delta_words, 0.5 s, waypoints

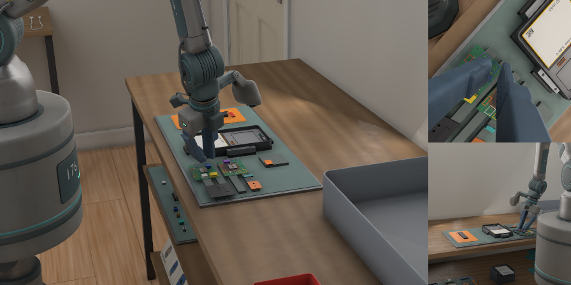R -41 657 1502, 1 94 33, 73 -23 64, 13. Base. Camera 706, -1 39 92, 100 4 0

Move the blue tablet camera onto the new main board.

R left 1 up 2 near 8 tipaway 10 ccw 29 tipleft 16 B500500500
